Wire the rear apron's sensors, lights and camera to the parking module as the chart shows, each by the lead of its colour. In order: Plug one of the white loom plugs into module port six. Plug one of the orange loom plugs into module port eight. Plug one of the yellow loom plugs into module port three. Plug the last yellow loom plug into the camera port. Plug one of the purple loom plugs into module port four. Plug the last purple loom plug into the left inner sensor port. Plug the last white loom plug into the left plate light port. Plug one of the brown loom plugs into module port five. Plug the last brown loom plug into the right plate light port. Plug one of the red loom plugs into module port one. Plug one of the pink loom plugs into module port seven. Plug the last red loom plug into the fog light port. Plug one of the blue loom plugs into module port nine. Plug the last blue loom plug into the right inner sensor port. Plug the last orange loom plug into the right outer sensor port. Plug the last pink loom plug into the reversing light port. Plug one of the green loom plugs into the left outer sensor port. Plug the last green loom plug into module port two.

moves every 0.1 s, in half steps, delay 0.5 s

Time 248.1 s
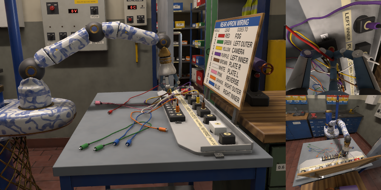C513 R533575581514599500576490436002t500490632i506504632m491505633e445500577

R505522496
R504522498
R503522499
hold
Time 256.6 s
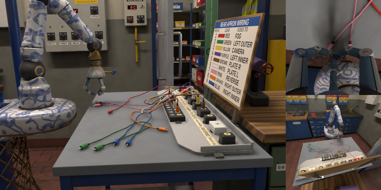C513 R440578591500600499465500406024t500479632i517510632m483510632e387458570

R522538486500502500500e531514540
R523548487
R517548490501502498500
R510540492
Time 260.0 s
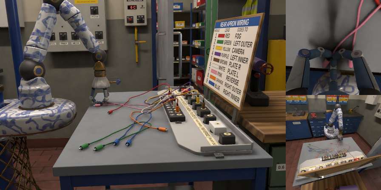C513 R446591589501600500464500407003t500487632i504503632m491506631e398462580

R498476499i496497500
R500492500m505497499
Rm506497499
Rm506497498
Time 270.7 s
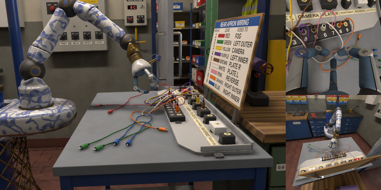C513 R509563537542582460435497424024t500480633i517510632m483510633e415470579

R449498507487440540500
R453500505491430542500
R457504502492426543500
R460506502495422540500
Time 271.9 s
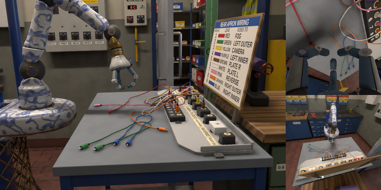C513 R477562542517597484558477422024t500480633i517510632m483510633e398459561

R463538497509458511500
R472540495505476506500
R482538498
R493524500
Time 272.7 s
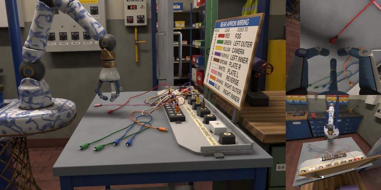C513 R462576541500600500599500486024t500480633i517510632m483510633e402460556

R505520518500506500500
R510538536500512500500
R512550540500516500500
R508552534498514499500
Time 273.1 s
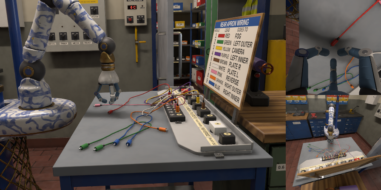C513 R462577542500600500599500486024t500480633i517510632m483510633e402461556

R504544522498508499500
R502532511
R502518504
hold
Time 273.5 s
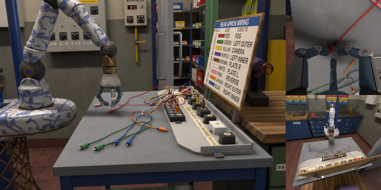C513 R464584548500600500598500478024t500480633i517510632m483510633e408463558

R500506500t500499501i500501501
hold
hold
R500504500i501501502
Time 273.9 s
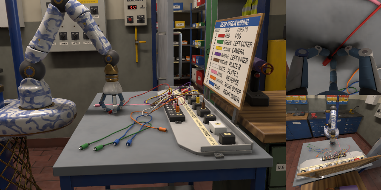C513 R464591551500600499597500474023t500481632i517509632m483510632e413466560

Rt500501501i499500501m501500501
R500502500t500504501i497498501m504498501
Ri496498501
Rt500504500m504498500
Rt500504500i496498500m504498500
Ri496498500m504498500
Rt500498500m504498500
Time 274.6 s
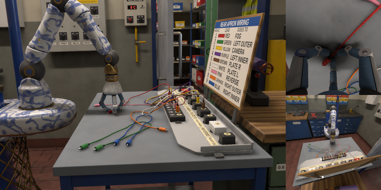C513 R464591551500600500597500475022t500481632i517509632m484509632e413465560

Ri496498500m504497500
Ri496498501
Ri497498501m503498501
Ri497498501m503498501
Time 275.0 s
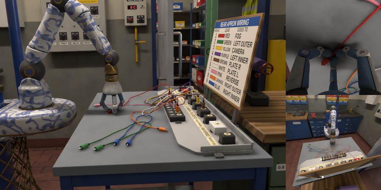C513 R465591551500600500597500475012t500486632i512507632m488507632e413465560

Ri496498501m504498501
Ri496498500m504498500
Ri495497500m505498500
Rm506497499
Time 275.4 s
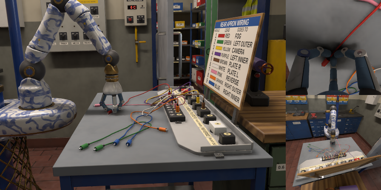C513 R465591551500600500597500475006t500484632i508505632m493504632e413465560

Ri494497499
Ri493497499
Rt500502499i496499497m504499497
Rt500505498i494498495m507498495
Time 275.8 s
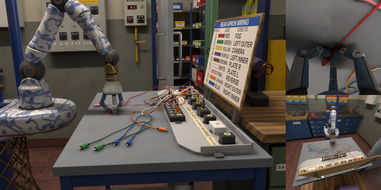C513 R465590551500600500597499475005t500484632i507504633m494503633e413465560

hold
hold
R497500501
R497494501
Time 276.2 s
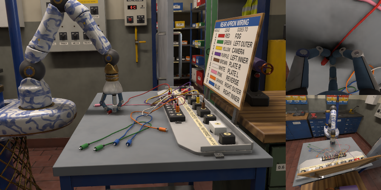C513 R465590551501600500597499475004t500483633i506502634m494501634e413465560

R498484499
R500476500t500502499i494498497m506498497
R500468500
R500466500
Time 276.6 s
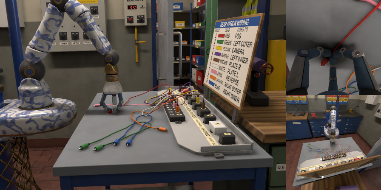C513 R465590551500600500597500475003t500485632i507503633m494502633e413465560

R501476498
Ri495498497
hold
hold
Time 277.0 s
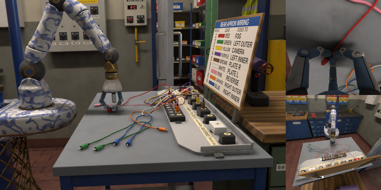C513 R464587551500600500597500475003t500485633i507503634m494502634e409464560

R503466507
R508430517
R517414543504502498500
R530418569506504495500
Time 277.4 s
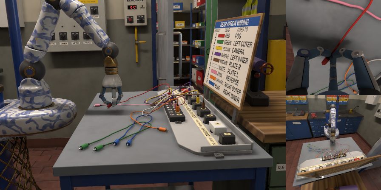C513 R465583551500600500597500475002t500485633i506503634m495502634e407463560

R542434591510506492500
R550452604515506489500
R557470609520508485500
R563480610524510482500t500503498i494497496m506497495
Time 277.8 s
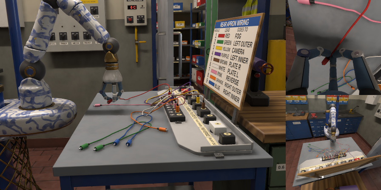C513 R466573554501600500597499474002t500485633i506503634m495502634e400460560

R569486608526512479500
R576490602530514477500
R586492595533514476500
R595494584535514478500
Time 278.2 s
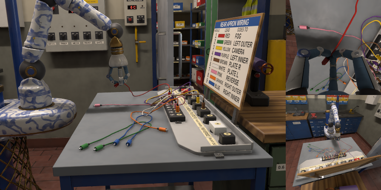C513 R475560574508599508595495470002t500485633i506503634m495502634e399460563

R605494574535514478500
R611492564535512478500
R619490552535512478500
R624492541533512479500
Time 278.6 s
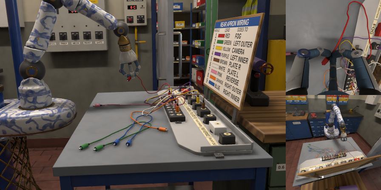C513 R491556598524594526591488460002t500485633i506502633m495502634e406463566

R626494532531510483500
R627496526528508483500
R628504522523508487500
R623516518520506489500
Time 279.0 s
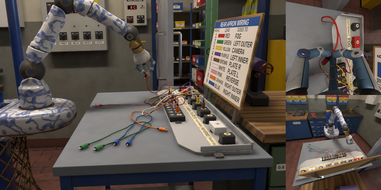C513 R514554614540580545585487449002t500485633i506502633m494502634e420470567

R604530518513504492500
R583538510509504494500
R558540508
R537538503
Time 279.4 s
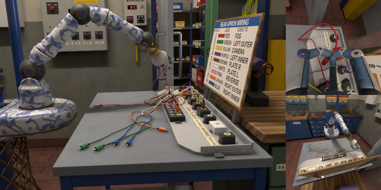C513 R541552622551565557580489441002t500485633i506502633m494502634e438487566

R518524502
Ri495498497m506498496
R501500498t500502499
hold
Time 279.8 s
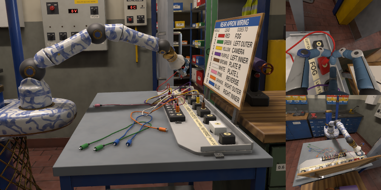C513 R561558626554558561578492438002t500485633i506502633m494502634e450508570

R501500498501500498500
R500500500
R497508493
R492520483
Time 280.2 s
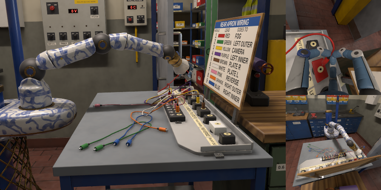C513 R565562627555557561578491438002t500485633i506502633m494502634e452513571

R494526481
R498524489
R505524496
R508524496
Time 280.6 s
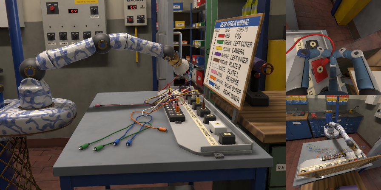C513 R565562626555557561578491438002t500485633i506502633m494502634e452512570

R505518493497500501500
R498508492495500504500
R492498490493500507500
R489494485490500510500
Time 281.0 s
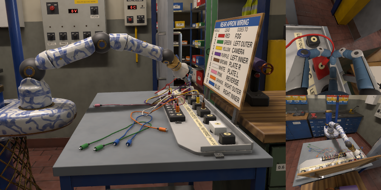C513 R564568623555557561578491438002t500485633i506502633m494502634e453513568

R487494484488500511500
R485496483488500511500i495499497
R485498483488500511500
R487498484488500511500
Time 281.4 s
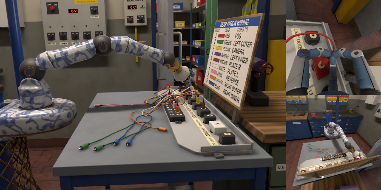C513 R564571622554559560578491438002t500485633i506502633m494502634e453514568

R491500489492500509500
hold
R499500497
hold
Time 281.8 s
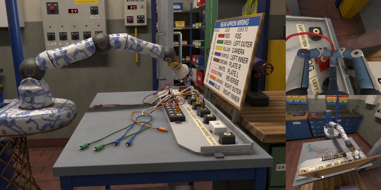C513 R561570618549568554579492439002t500485633i506502633m494502634e452512570

hold
R500508500t500504498i493497495m508496494
R500516500t500505497i492497494m509496493
R503520499i491496494m510495493
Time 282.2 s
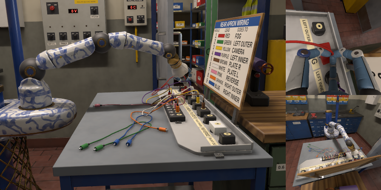C513 R560570616546573551579493439002t500485633i506502633m494502634e452512571

R506522499t500506497i489496493m511494492
R507524500t500508496i488495492m512493491
R507526505t500509495i487495491m512493490
R503528507t500510494i485494489m514492488
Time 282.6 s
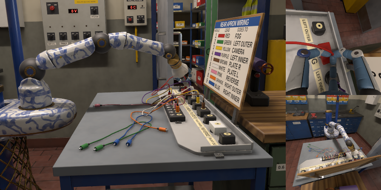C513 R560571616546573551579493439002t500485632i506502633m495503633e452512571

R500528507t500511494i484494488m514491487
R496528502
R497526498
R500522493
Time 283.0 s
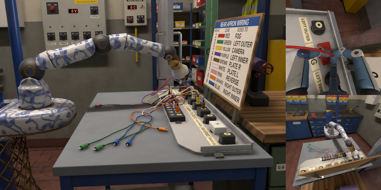C513 R560572616546572551579493439002t500485632i507501633m496503633e453515571

R504522491m513490488
R506522495497500501500
R507522497
R506522499
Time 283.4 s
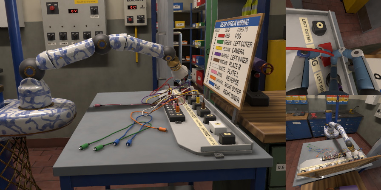C513 R560573617546572551579493439001t500485632i507501632m497504632e452513571

R504522498
hold
hold
R502510497t500508495i486496491m511492491
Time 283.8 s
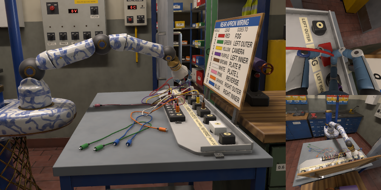C513 R560573617546573551579493439001t500485632i507500632m497503632e452514572

R502500497t500507496i488497493m509493492
R504496498t500506497i489498494m508494494
R504494498t500506497i490498495m507495494
Rt500503497i495500496m503498496
Rt500499499i504506499m494504499
Rt500496500i510509500m488507499
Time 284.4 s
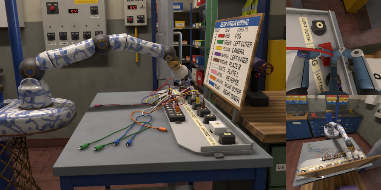C513 R560573617546573551579493439002t500485632i507500632m497503633e452514572

Rt500496500i511509500m488507500
Rt500497500i507505501m490506501
Rt500499500m493504500
Ri501501500
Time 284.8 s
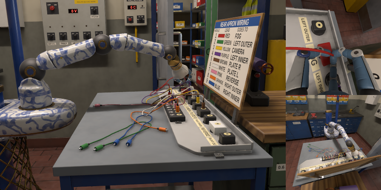C513 R560572617546573550579492439003t500484633i507500633m495503633e452514572

hold
hold
R495496497
R480480484m501499500
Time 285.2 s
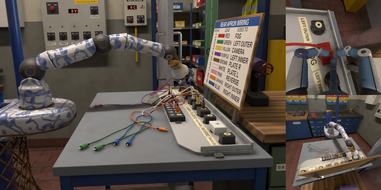C513 R560572617546573550579492439024t500480633i517509633m483510633e452514572

R461460469m502499500e467418485
R436452456e449392475
R418454449m502499501e437388464
R414462449m502499501e437404462
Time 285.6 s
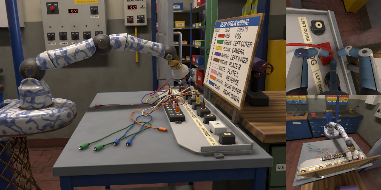C513 R560572617546573550579492439026t500480633i517510633m480512632e452513572

R424474455e443428466
R455488474e466462482
R484496492e491488496
Re502500501
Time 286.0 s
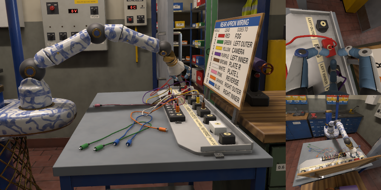C513 R550564609547573550579492439025t500480633i517510633m482511632e442491566

hold
hold
R479476495
R455454488
